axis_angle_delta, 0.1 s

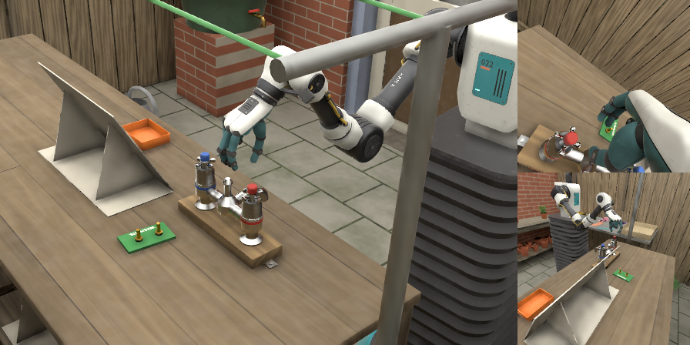R 590 -287 230, 5 -2 -100, 98 -17 5, 39, tips 15 20 124, 24 74 125, 6 74 125, -10 40 66, -21 39 60. Base. Camera 1471 617 949, -62 -60 -51, -71 71 2

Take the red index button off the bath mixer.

position: -0.3 1.8 -0.1; rotation: 0.21 0.58 0.79 4.2; gripper: 3.9; thumb: 0.0 -0.1 0.0; index: 0.0 0.0 0.0; middle: 0.0 0.0 0.0; little: 0.1 0.0 -0.1
base: 0.0 0.0 0.0
